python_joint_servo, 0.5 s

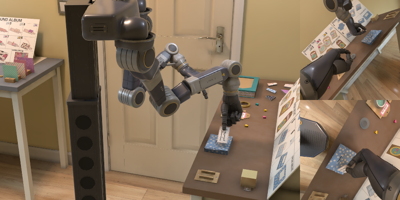R joints -55 43 33 66 -32 -105 -42, 428 7 80, -24 -67 -71, 36 61 -70, 0, tips 15 40 124, 17 52 125, 6 45 65, -10 42 57, -22 41 52. L joints 32 -3 18 115 54 -104 -73, 345 277 108, 18 -16 -97, -74 63 -24, 0, tips 32 -78 94, 29 -110 122, 5 -40 64, -10 -38 58, -22 -38 54. Torso joints 630. Base. Camera 100 -1560 857, 2 92 -38, 100 -2 -1
right.servo_j([-0.959, 0.757, 0.569, 1.149, -0.557, -1.840, -0.734])
right.gripper.move(0.000)
right.move_thumb(0.015, 0.040, 0.124)
right.move_index(0.017, 0.052, 0.125)
right.move_middle(0.006, 0.045, 0.065)
right.move_ring(-0.010, 0.042, 0.057)
right.move_little(-0.022, 0.041, 0.052)
left.servo_j([0.559, -0.050, 0.310, 2.001, 0.945, -1.807, -1.267])
left.gripper.move(0.000)
left.move_thumb(0.032, -0.078, 0.094)
left.move_index(0.029, -0.110, 0.122)
left.move_middle(0.005, -0.040, 0.064)
left.move_ring(-0.010, -0.038, 0.058)
left.move_little(-0.022, -0.038, 0.054)
torso.move(0.630)
base.move(0.000, 0.000, 0.000)

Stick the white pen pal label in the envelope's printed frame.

right.servo_j([-0.960, 0.748, 0.570, 1.141, -0.552, -1.826, -0.728])
right.move_thumb(0.017, 0.048, 0.122)
right.move_index(0.018, 0.046, 0.123)
right.move_middle(0.006, 0.045, 0.064)
right.move_ring(-0.011, 0.043, 0.057)
right.move_little(-0.021, 0.041, 0.052)
left.gripper.move(0.001)
left.move_index(0.029, -0.110, 0.121)
